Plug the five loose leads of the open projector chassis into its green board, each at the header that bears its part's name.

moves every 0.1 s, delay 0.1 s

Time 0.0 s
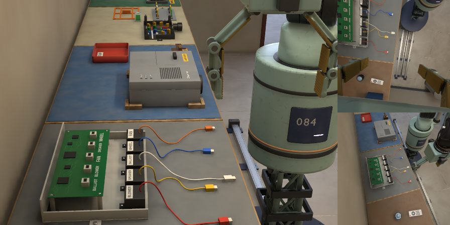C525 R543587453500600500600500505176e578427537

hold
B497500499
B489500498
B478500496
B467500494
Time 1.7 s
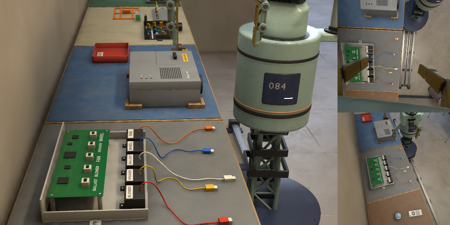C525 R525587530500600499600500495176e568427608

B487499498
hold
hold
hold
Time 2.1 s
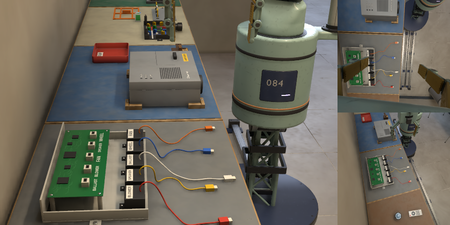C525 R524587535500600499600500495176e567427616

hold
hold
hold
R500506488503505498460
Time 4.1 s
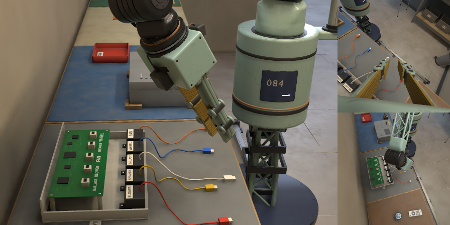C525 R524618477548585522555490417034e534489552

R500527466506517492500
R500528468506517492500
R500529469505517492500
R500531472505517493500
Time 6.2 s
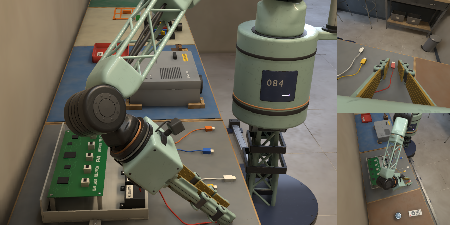C525 R523651453570571511516500401034e518542536

R500503500
R500502500
R500501500500500500467
hold
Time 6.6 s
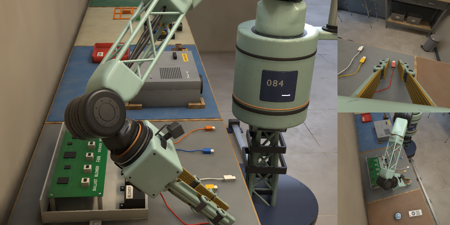C525 R523653453570571511516499401034e518542536

hold
hold
hold
hold
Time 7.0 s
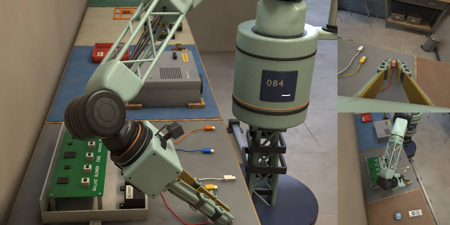C525 R523653453570571511516499401015e518543536

hold
hold
R496486500500500504500
R492471501499500508500
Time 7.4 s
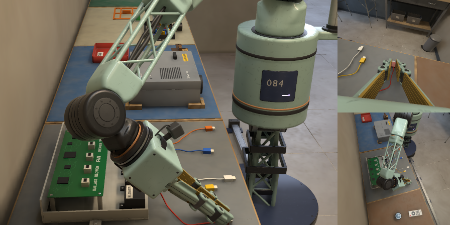C525 R523651453569571511516500401015e518541536

R487462504498501514500
R483466505498501518500
R480468507499500520500
R477469508499500521500
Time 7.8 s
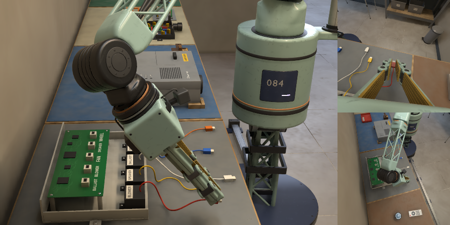C525 R517638455555583507514499401015e522521541

R475471510499500521500
R473474512499501521500
R471478513499501521500
R469480514499500521500
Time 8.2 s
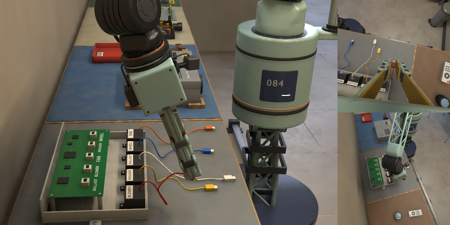C525 R506626459530595505512501401015e530497548

R468482515499500521500
R468485515499501521500
R466487516499501521500
R465490517499501521500
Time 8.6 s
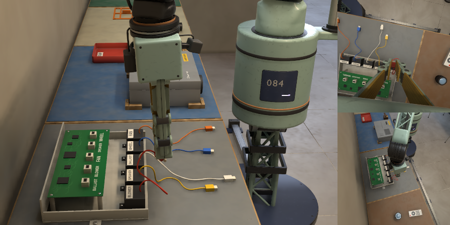C525 R493619466503600502511501401015e537481556

R465493517499501521500
R466496517499501521500
R466499517499501521500
R466502518499501521500
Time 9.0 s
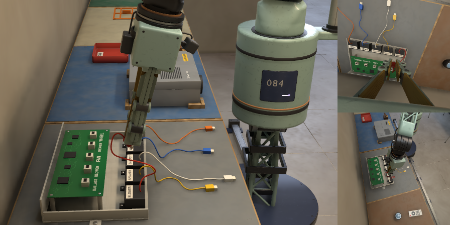C525 R476616475472596499509501400015e543469563

R468507517498502520500
R471510515498502519500
R474515513499501518500
R478519511500501517500
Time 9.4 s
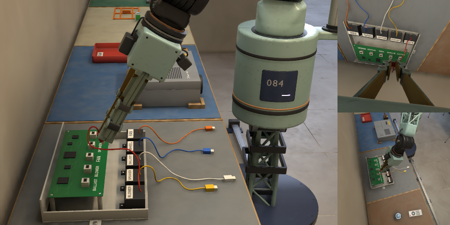C525 R464619481451587497507500400015e545468564

R482523508499501517500
R488525505499501516500
R494525502499501514500
R497521500
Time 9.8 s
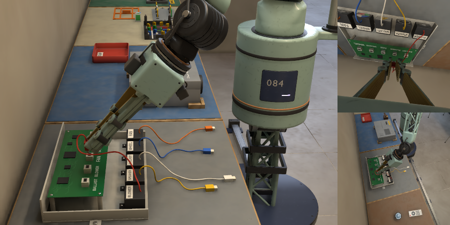C525 R458629485433574496506500400015e545474558

R499516500
R499510500
R500506500
R500503500499500500500
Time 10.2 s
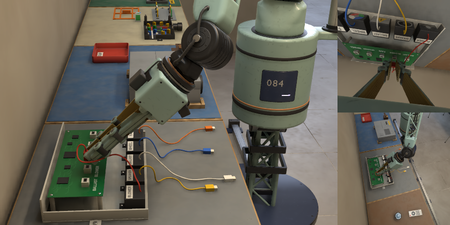C525 R458635485430571497505501400015e545480553

hold
hold
hold
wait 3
R501502500
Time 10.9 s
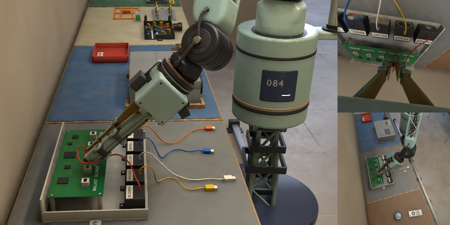C525 R457635485430571496505500400015e545481553

R501504500501500501500
R501505500
R500505499
R500505500
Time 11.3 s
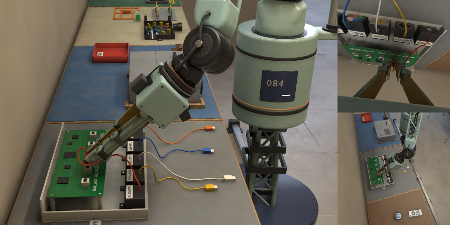C525 R458637485429570497505501400015e545482552

R500506500
R500505501
R500505502
R500508501
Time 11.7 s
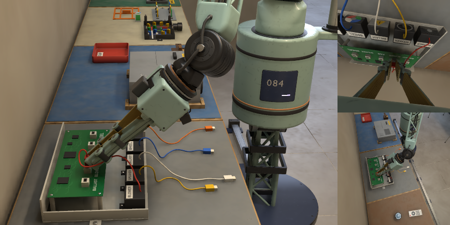C525 R458638485428569496506500400015e545483551

R500511500
R500514500
R499514500
hold
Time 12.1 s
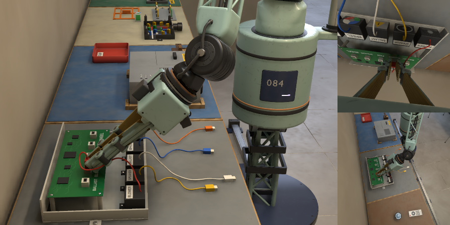C525 R458640485427569497505500400015e545485550

hold
R500507500
R500503500
R500500500
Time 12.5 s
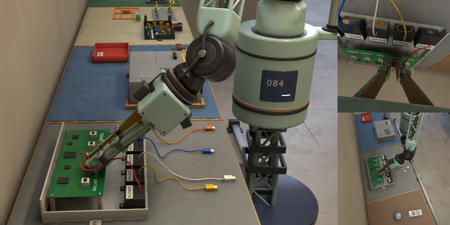C525 R458640485428569497505501400015e545485549

R500499500
R500499500
R500499500
hold
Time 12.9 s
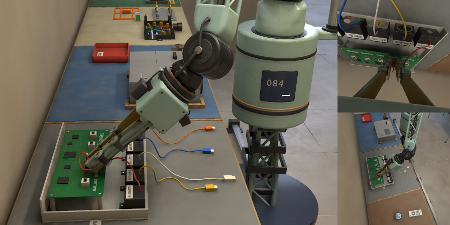C525 R458640485429570497505501400015e545484550

hold
R500499500500500500519
hold
hold
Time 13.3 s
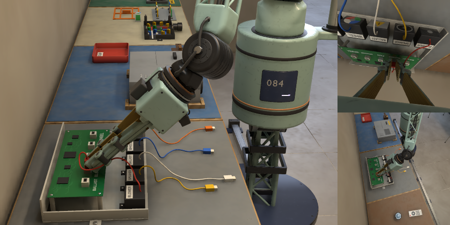C525 R458639485429571497505501400017e545484550

hold
hold
hold
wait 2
R507490500500500497500
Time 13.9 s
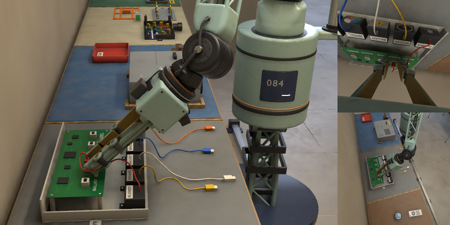C525 R458639485429571497505501400034e545484550

R515480501500500493500
R519476502501500488500
R519481501502500484500
R519484500502500482500
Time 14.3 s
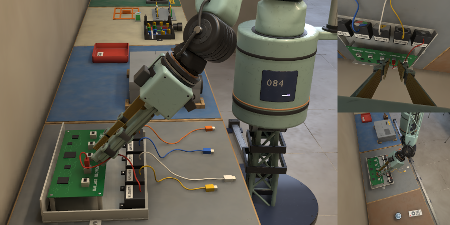C525 R464632485438578497505501400034e547474558

R522485500501500482500
R523487499501500482500
R525490500501500481500
R526492499501500481500
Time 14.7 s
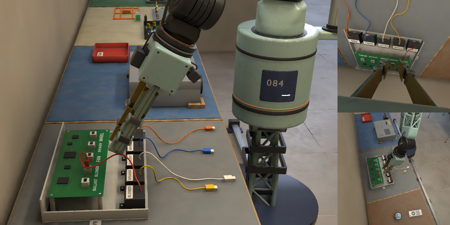C525 R472626485456590499506501400034e546469563

R527493500502499480500
R528496499502499480500
R529498499501500480500
R529500499501500479500
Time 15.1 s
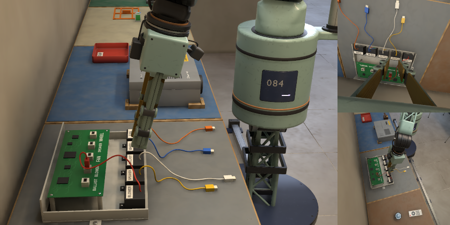C525 R484623484480598500507502400034e543467566

R528501500501500479500
R529504500502500479500
R530506499501499480500
R528509499501499480500
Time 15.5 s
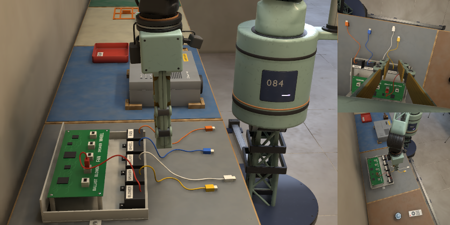C525 R498623484510599503508502400034e536472565

R526511500501500479500
R525513499501500479500
R524516500502500479500
R522519499501500480500
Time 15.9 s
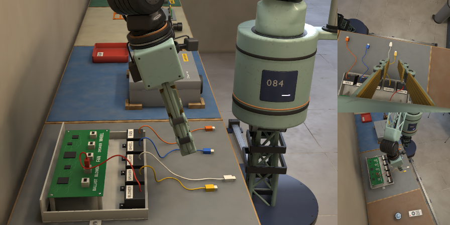C525 R508627484533594504509501400034e530479562

R519522499501500480500
R516524500501500480500
R512526500501500480500
R508526500501501483500
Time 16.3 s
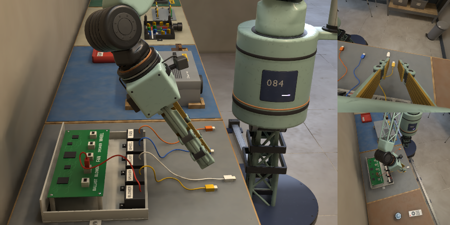C525 R517637483559580507510501400034e517500554

R505524500500501488500
R502519501500501493500
R500512501
R500505500
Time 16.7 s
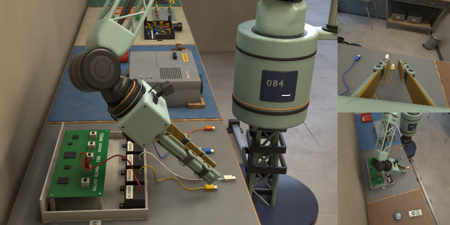C525 R519646483570571507510501400034e512511552

R501501500
hold
hold
hold
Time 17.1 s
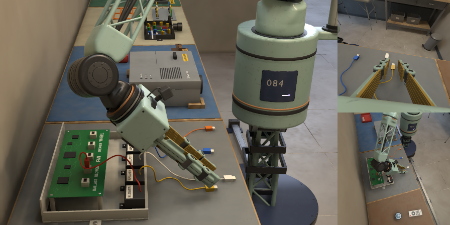C525 R519647483571571507509501400034e512512552

hold
hold
R499506500499499500500
R499512500
R499513500
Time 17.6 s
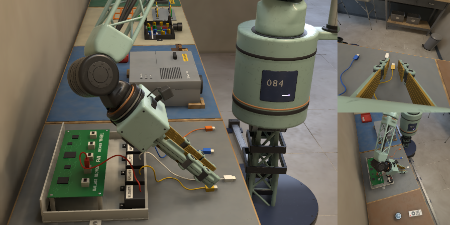C525 R519648483570571507510500400034e512512551

R500509500
R500506500
R500504500
R500502500
